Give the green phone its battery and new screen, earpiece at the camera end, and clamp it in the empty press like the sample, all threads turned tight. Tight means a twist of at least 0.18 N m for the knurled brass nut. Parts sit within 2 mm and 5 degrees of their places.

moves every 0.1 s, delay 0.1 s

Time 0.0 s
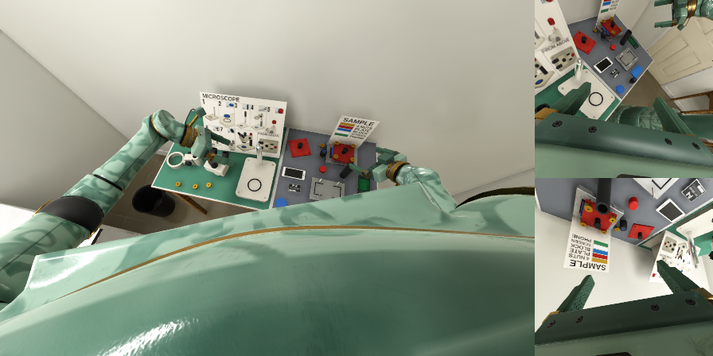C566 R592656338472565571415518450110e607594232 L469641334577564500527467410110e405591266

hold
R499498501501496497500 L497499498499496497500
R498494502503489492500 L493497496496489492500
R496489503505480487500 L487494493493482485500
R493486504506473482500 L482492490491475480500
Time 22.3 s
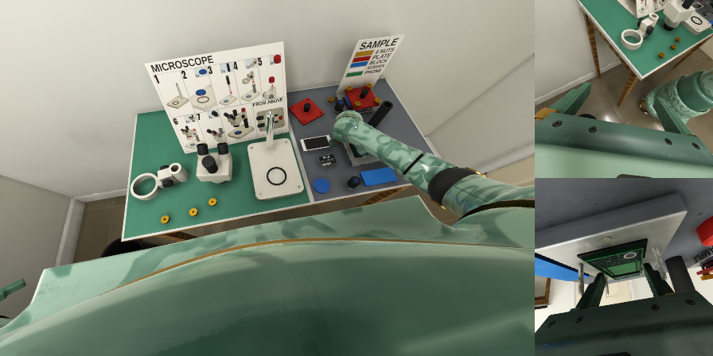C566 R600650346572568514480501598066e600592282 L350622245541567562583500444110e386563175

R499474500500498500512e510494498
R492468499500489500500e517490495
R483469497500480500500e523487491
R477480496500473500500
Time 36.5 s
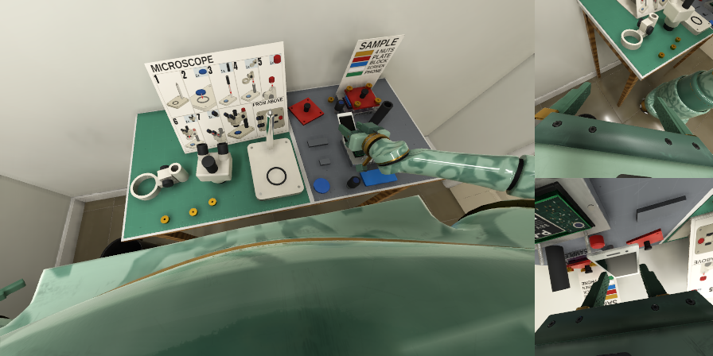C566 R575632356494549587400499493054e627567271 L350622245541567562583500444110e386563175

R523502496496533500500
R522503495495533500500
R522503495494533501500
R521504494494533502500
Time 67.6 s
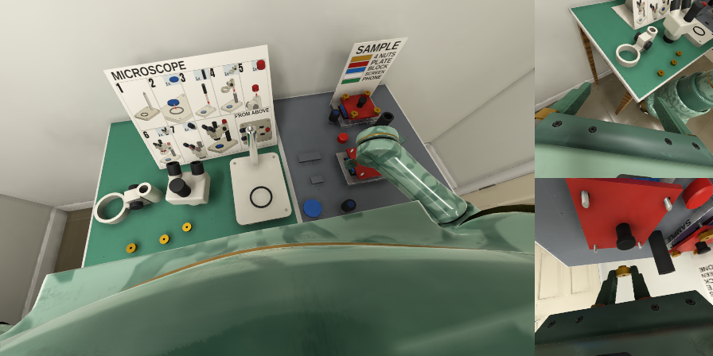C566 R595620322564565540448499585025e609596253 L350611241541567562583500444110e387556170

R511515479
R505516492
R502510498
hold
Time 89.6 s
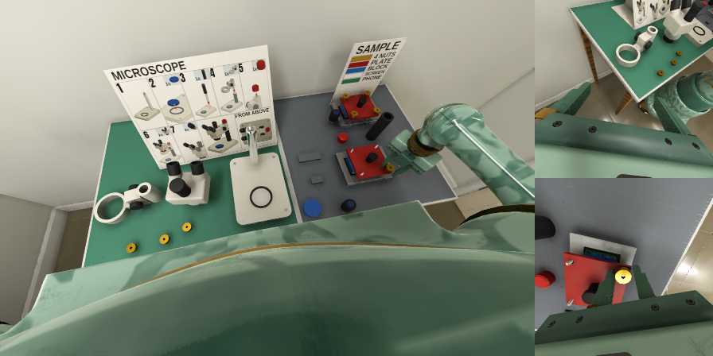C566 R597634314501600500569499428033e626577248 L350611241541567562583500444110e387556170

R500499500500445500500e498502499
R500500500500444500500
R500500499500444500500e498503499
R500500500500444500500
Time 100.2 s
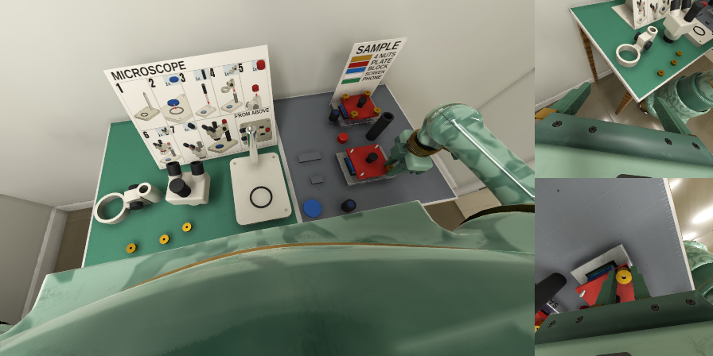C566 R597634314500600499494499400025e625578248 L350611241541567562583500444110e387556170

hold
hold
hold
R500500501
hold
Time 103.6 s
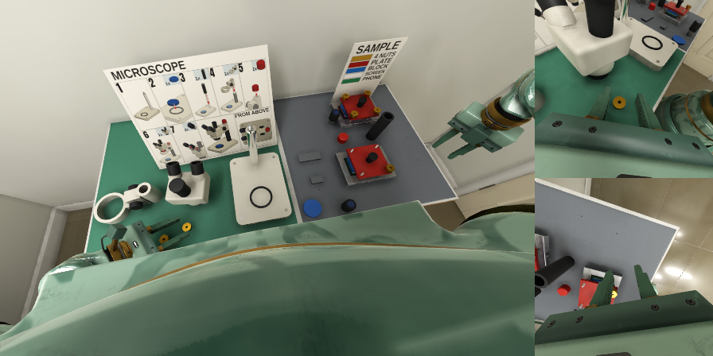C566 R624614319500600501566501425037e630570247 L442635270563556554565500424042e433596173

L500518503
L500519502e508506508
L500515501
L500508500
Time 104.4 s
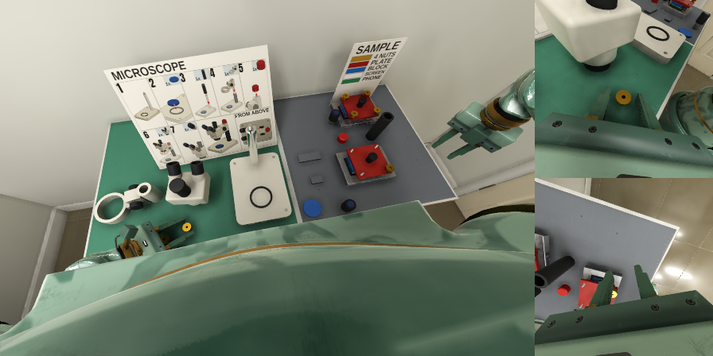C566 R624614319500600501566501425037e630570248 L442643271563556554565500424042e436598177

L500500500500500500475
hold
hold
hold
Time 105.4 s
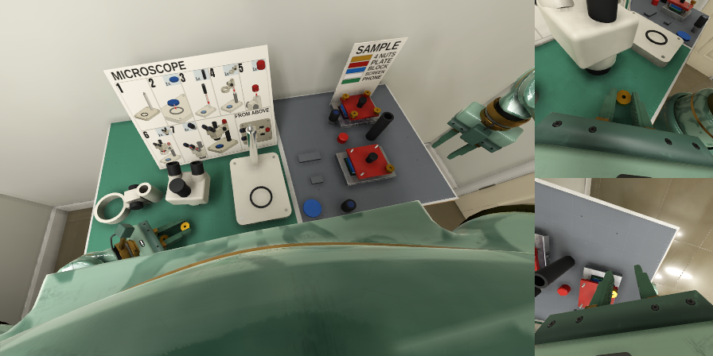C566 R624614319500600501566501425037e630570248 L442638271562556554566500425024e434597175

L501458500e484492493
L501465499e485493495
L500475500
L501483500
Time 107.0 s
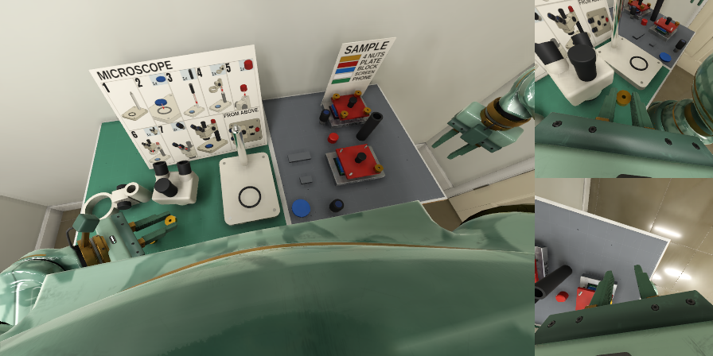C566 R624614319500600501566500425037e629570248 L442617271563556554566500425024e424592172

R501500500 B493464500
B493461500
B492459500
B492456500
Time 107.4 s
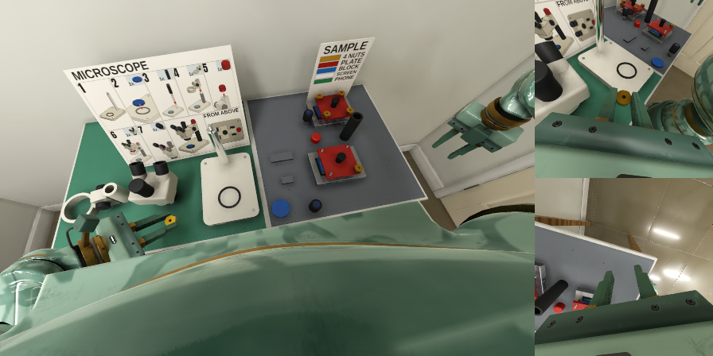C566 R624614319500600501566500425037e630570247 L442617271563556554566500425024e426592172

B492455500
B491454500
B491454500
B491454500
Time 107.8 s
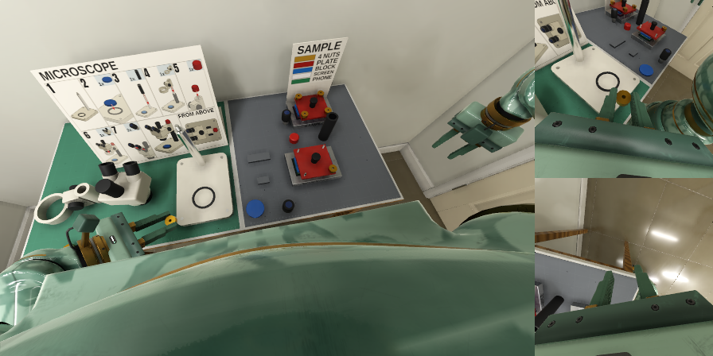C566 R624614319500600501566501425037e627570247 L442617271562556554566500425024e423592171

B491455500
B492456500
B492458500
B493460500
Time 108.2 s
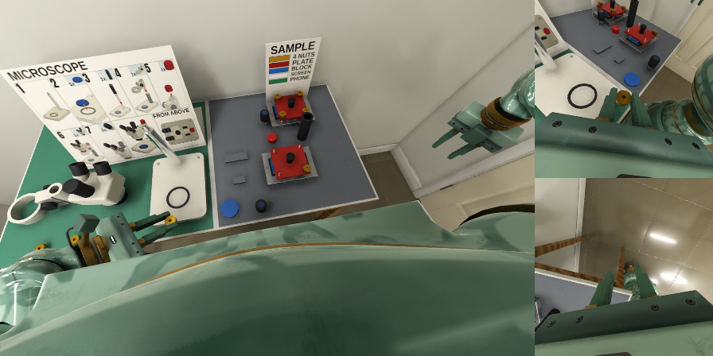C566 R624614319500600501566501425037e627570248 L442617271562556554566500425024e423593172

B493464500
B494467500
B494471500
B495475500
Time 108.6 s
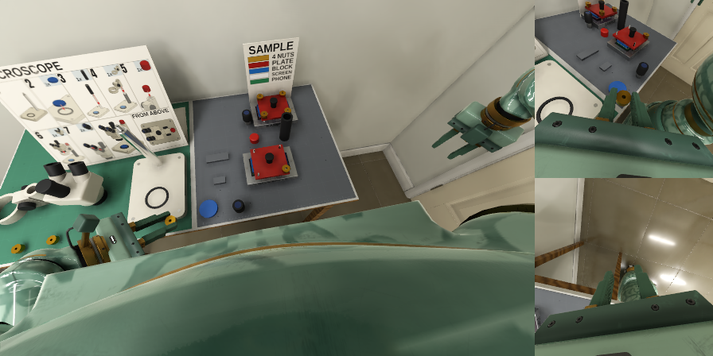C566 R624614319500600501566501425037e630570247 L442617271562556554566500425024e425592171

B496479500
B497484500
B498489500
B499494500
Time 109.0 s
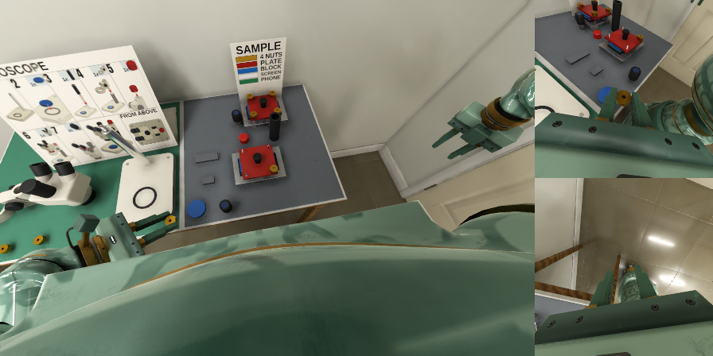C566 R624614319500600501566501425037e629570247 L442617271562556554566500425024e424592171

hold
hold
hold
hold
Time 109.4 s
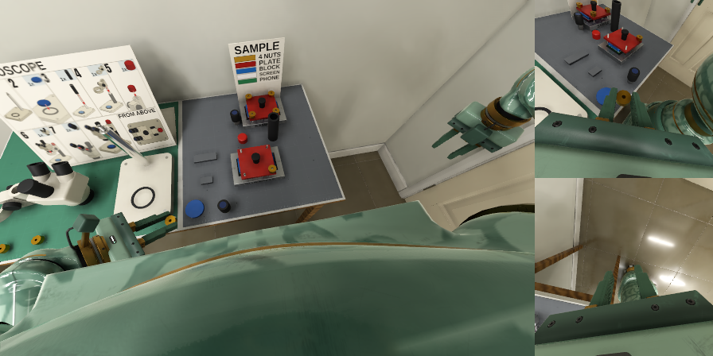C566 R624614319500600501566501425037e630570247 L442617271563556554566500425024e426592172

hold
L506500509500502500500
L513501520500505500500
L519503531500508500500e484522538
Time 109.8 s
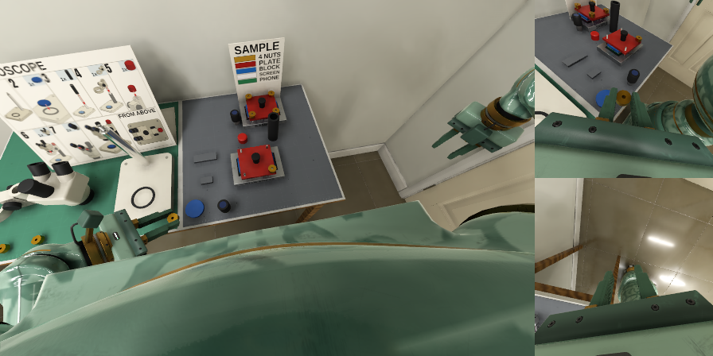C566 R624614319500600501566501425037e630570248 L444617274564556553564500423024e424594173

L524504538500509500500e485526549
L527503541500510500500e486524556
L528503543500511500500e490521560
L528503543500511500500e495516561
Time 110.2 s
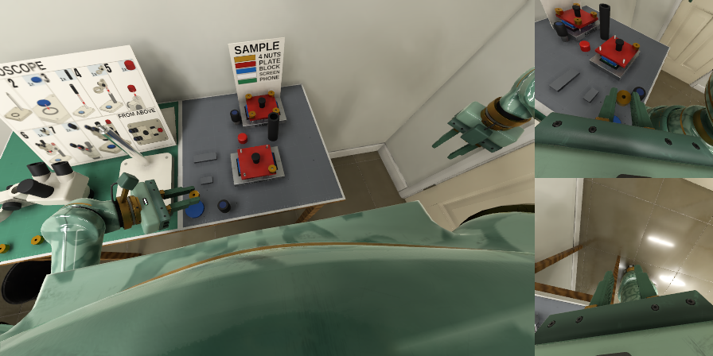C566 R624614319500600501566500425037e630570247 L454619291571556543552500415024e418604193

L528503544501511500500e500513563
L528503544501511500500e505508562
L529503545500511500500e510504562
L529503544500511500500e514499560
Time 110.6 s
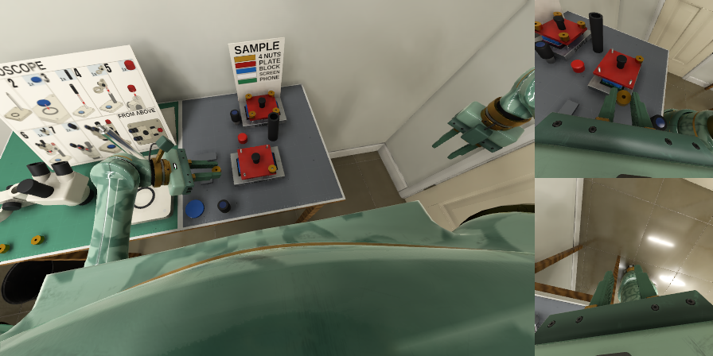C566 R624614319500600501566500425037e630570247 L467621310577556530536500407024e417609220

L528503543501511500500e516495557
L524504538501509500500e516492548
L519505530500507500500e515492538
L512508518500504500500
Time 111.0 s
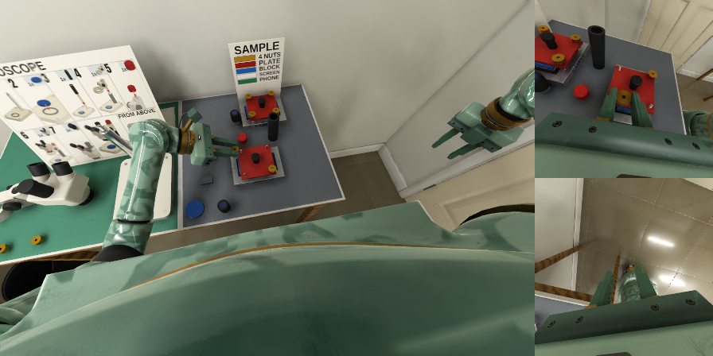C566 R624614319500600501566500425037e630570247 L478623327581556518522500402024e423608245

L506511508
L502507502501500499500
hold
L499500499500500500500
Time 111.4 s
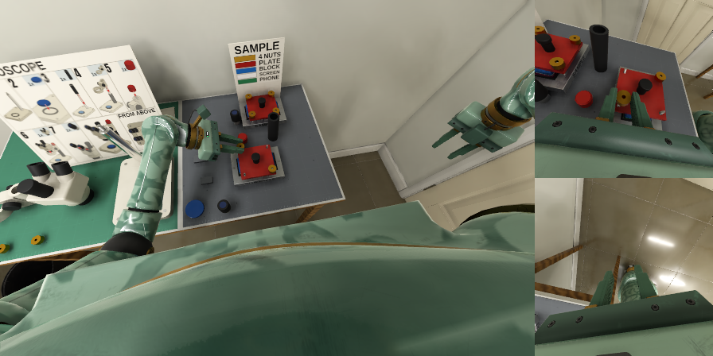C566 R624614319500600501566501425037e630570247 L480627331581556516519500402024e427606251

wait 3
L500500500
L500501501
L499502501499500500500
L499503501
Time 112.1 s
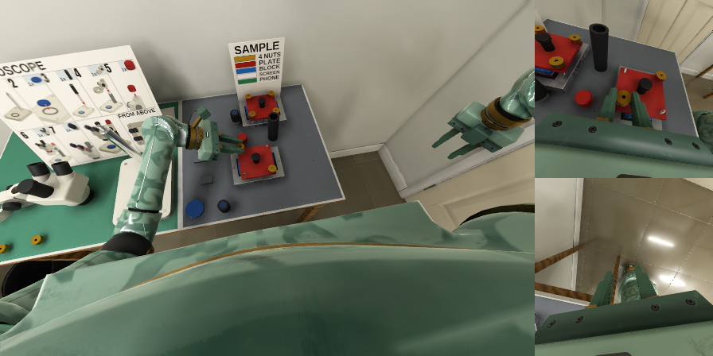C566 R624614319500600501566501425037e630570247 L480627331581556516519500402024e427606251

L499504501
L499504500
L500504500
L500505499
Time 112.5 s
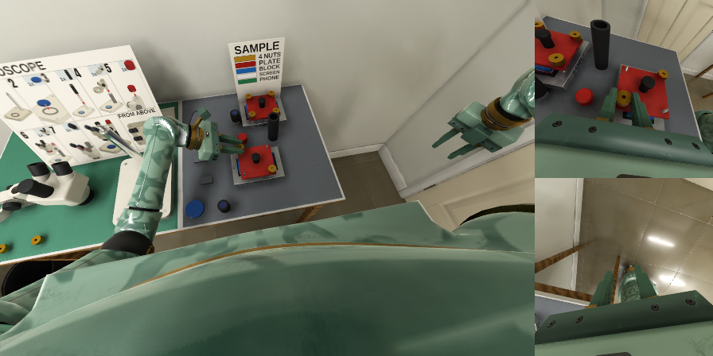C566 R624614319500600501566501425037e630570247 L480629331581556515519499402024e427606251

L500505499
L500504500
L500503500
hold
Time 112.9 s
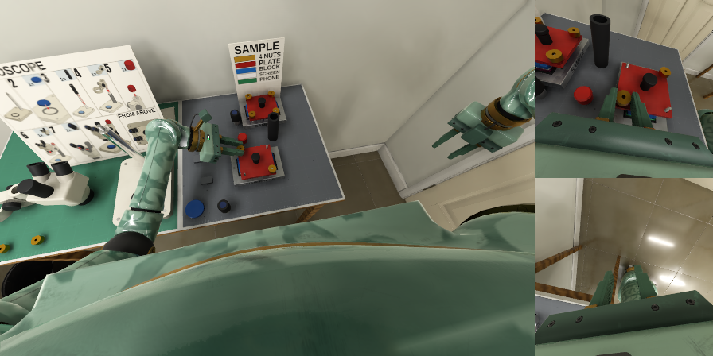C566 R624614319500600501566501425037e630570247 L480631331581556515519499402024e427606251

hold
L500500500
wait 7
L500500500500500500512
hold
hold
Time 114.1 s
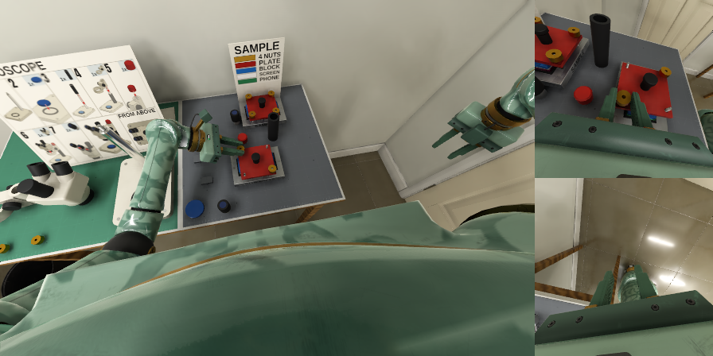C566 R624614319500600501566501425037e630570247 L480631331581556515519499402026e427606251

hold
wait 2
L500489499500502502506
L501480498499506505500
L501482497499513512500
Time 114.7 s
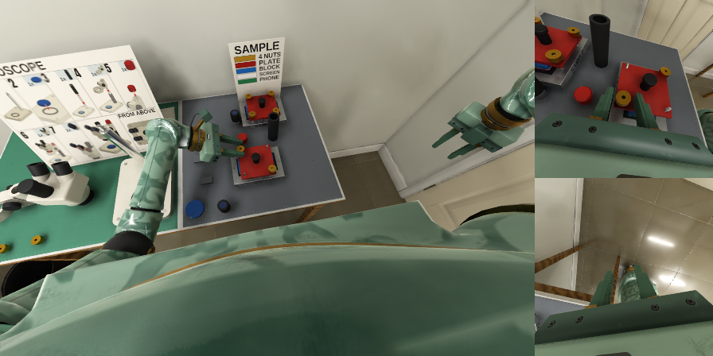C566 R624614319500600501566501425037e630570247 L480629331581557514518499402036e427606252

L501488496499519517500
L500493496500522520500
L499497497502522521500e501477534
L498498497504522521500
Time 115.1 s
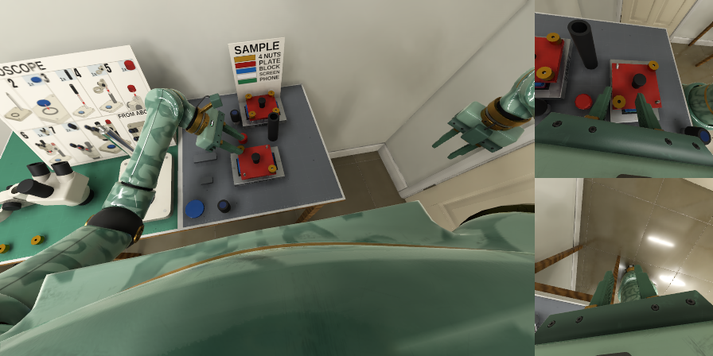C566 R624614319500600501566500425037e630570247 L480624330567574495493500400042e422598265

L499498498506523521500
L499498499507523520500
L499497500509523520500
L498496500511522518500e511489513
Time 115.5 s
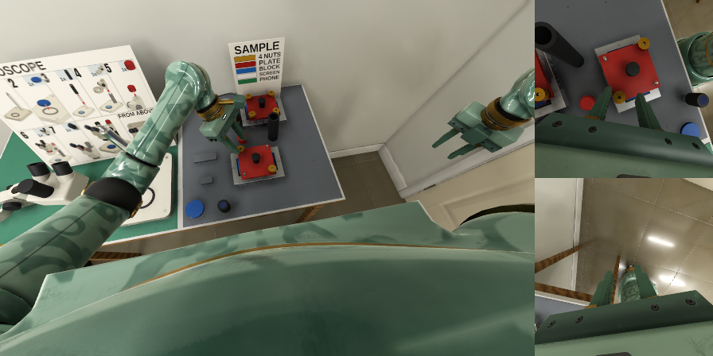C566 R624614319500600501566500425037e630570247 L480623329536592484459500409042e425589277

L499496501512522517500e511493509
L500498502511520515500e509496506
L500500502510517511500
L500505502507511507500
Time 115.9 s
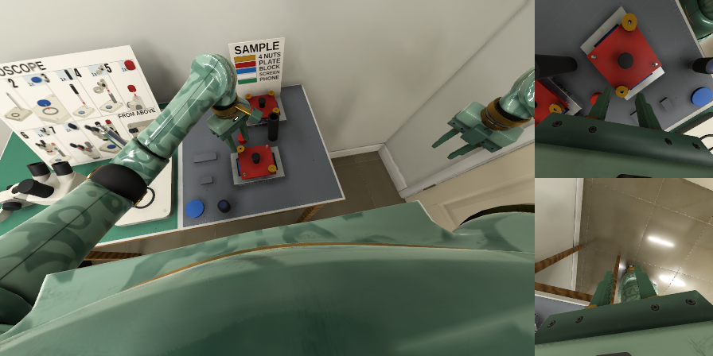C566 R624614319500600501566501425037e630570247 L479622330507600493432500427042e429585281

L499510500504505504500
L500507500502502501500
hold
hold
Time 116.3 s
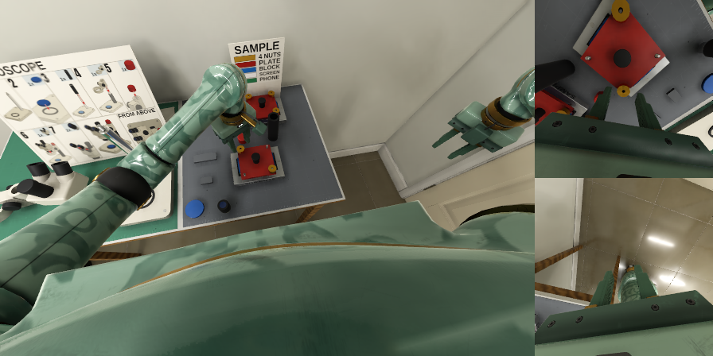C566 R624614319500600501566501425037e630570247 L479625331500600500424500435042e430587280

hold
hold
L498509501499498500500
L497518502499497501500
L498519502
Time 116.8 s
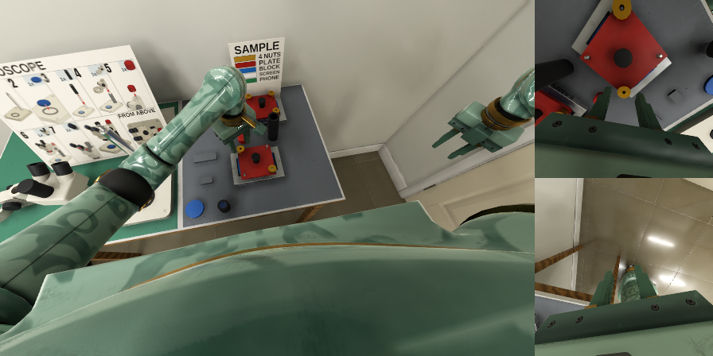C566 R624614319500600501566501425037e630570247 L478627331500600499426499433042e431587280

L499515501
L499508500
L500502499
hold
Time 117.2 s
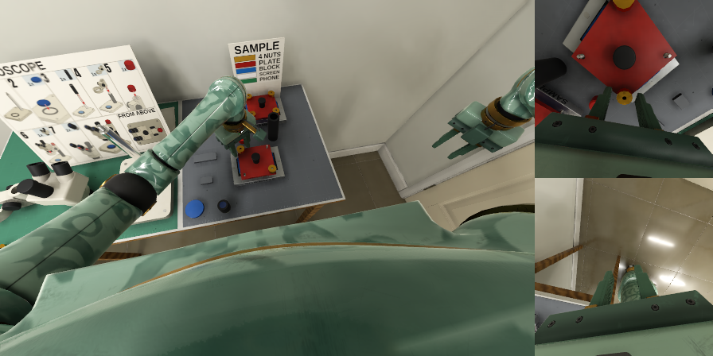C566 R624614319500600501566501425037e630570247 L478633331499600499426499433042e432589278

hold
L500499500500500500460
L500499500500500500460
L500500500500500499472
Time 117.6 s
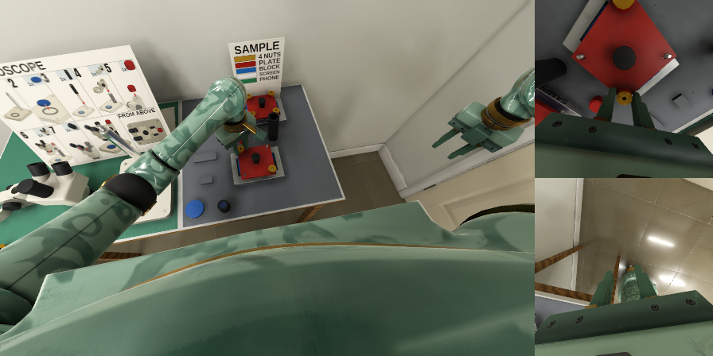C566 R624614319500600501566501425037e630570247 L478633331499600499426499433024e432589278

hold
hold
L500500500500500500500
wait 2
L500500500500522500500
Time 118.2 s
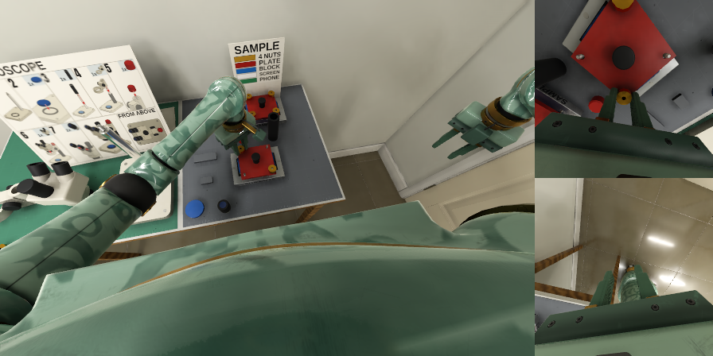C566 R624614319500600501566501425037e630570247 L478633331499600499426499433024e432589278

L500500500500545500500
L500500500500553499500e499499500
L500500500500553499500
L500500501500554499500
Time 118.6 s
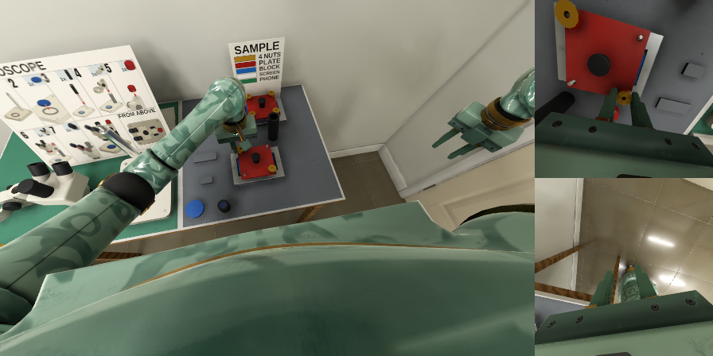C566 R624614319500600501566501425037e630570248 L478633331499600499401499489024e431589278

L500500501500554499500
L500500501500554499500
L500500501500554499500e499500500
L500500501500554499500
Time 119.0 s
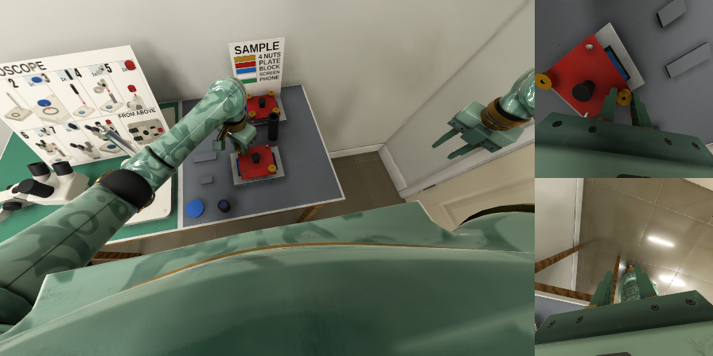C566 R624614319500600501566501425037e630570248 L478633332499600499424500565024e430588279

L500500501500553499500
L501500501500554499500
L501500501500554499500
L501500501500554499500
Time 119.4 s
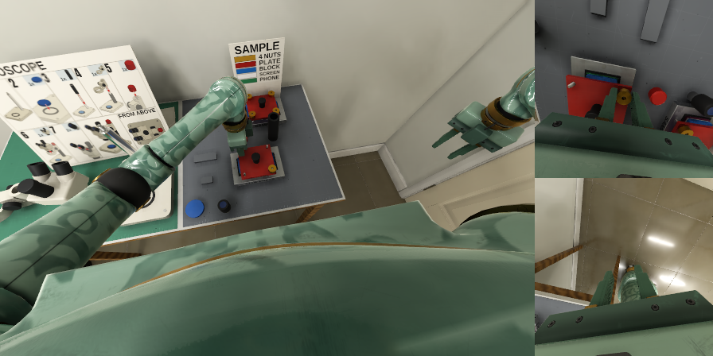C566 R624614319500600501566501425037e630570248 L478633332499600499495501600024e430587280

L501500501500553499500e500500500
L501500501500554499500
L501500501500554499500
L501500501500554499500
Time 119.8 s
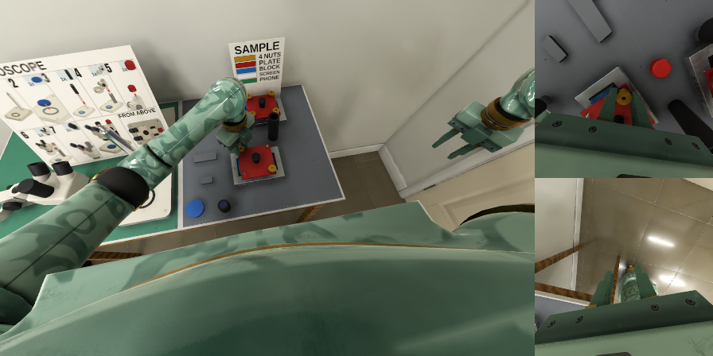C566 R624614319500600501566501425037e630570248 L478633332499600499569501572024e429586280

L501500500500553499500e501500500
L501500500500554499500
L502500500500554499500
L501500500500554499500
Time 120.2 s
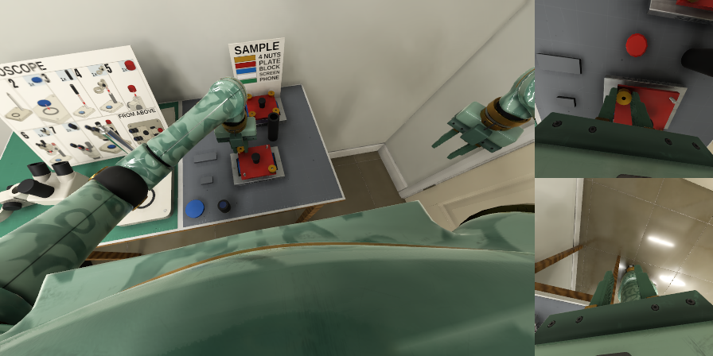C566 R624614319500600501566501425037e630570248 L478633331499600500600501499024e429586280

L501500500499554499500e500501500
L501500500499555499500
L501500500500554499500
L501500499500553499500
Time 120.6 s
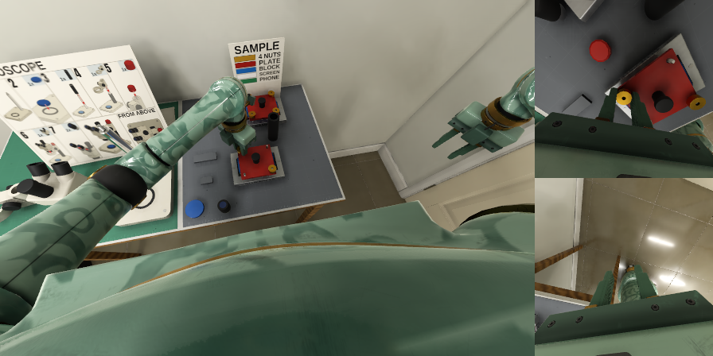C566 R624614319500600501566501425037e630570247 L478633331499600499568500427024e428586281

L501499499500547499510
L501499499499509499509
L500500500499468499500e502502498
L499500500500448500500
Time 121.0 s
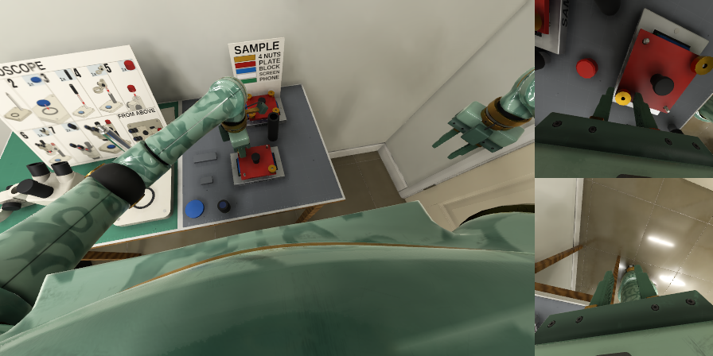C566 R624614319500600501566501425037e630570247 L478633331499600499539499408033e428585281

L499500500500444501500
L500500500500444501500
L501500500500443500500
L500499499500445500500e502503498
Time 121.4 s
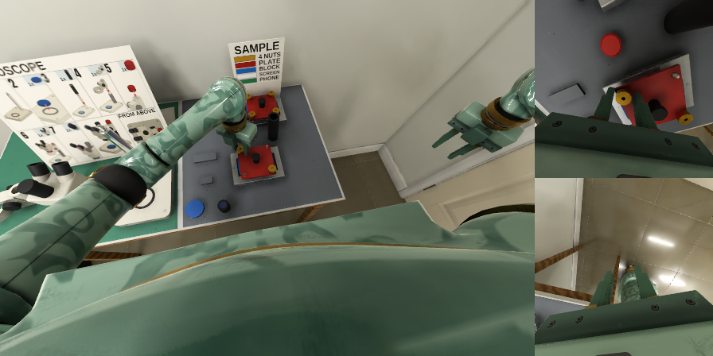C566 R624614319500600501566501425037e630570247 L478633331499600499594500467033e428585281

L499499499500444500500
L500500500500445501500
L500500500500445501500
L500499500500444500500
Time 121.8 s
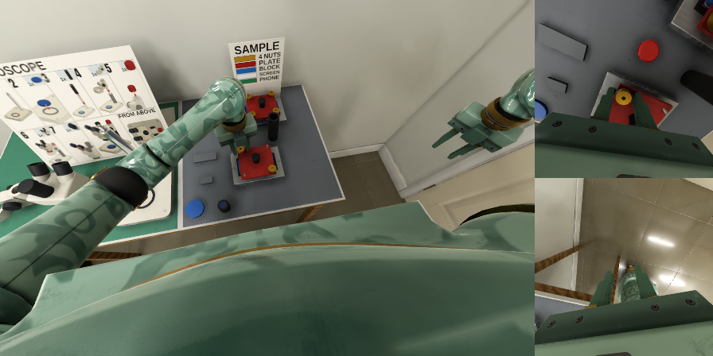C566 R624614319500600501566501425037e630570247 L478633331499600499582501557033e429586280

L500499500500444500500e502503498
L500500500500444501500
L500500499499445501500
L500500499500445500500
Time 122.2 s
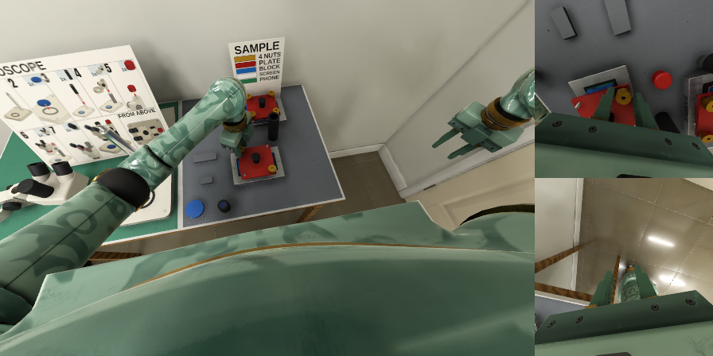C566 R624614319500600501566501425037e630570247 L478633331499600499512501599033e429587280

L499500500500445500500e502503498
L499500500500445500500
L500499500500445500500
L500499499499444501500
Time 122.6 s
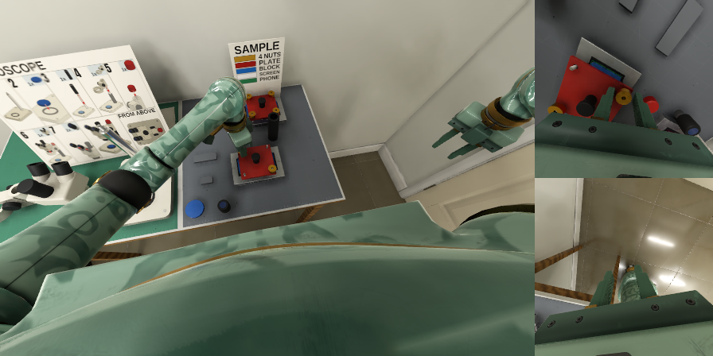C566 R624614319500600501566501425037e630570247 L478633331500600499443500582033e430588279

L500500499499445501500
L500500500500445500500e504504497
L500500500500445500500
L500499499500445500500
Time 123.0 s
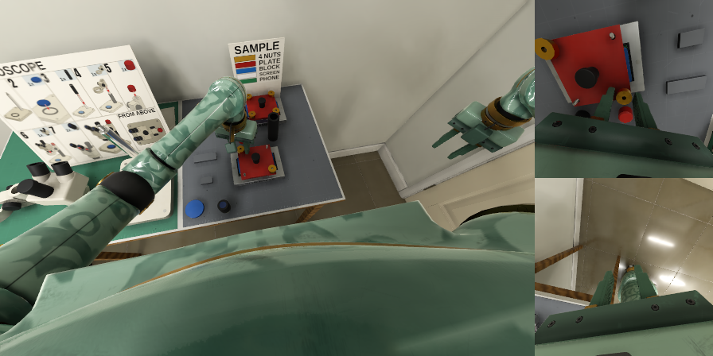C566 R624614319500600501566501425037e630570247 L478633331500600499401500513033e431588278

L500499500500444501500
L500500500500445501500
L500500500500445500500e504504497
L500500500500444500500
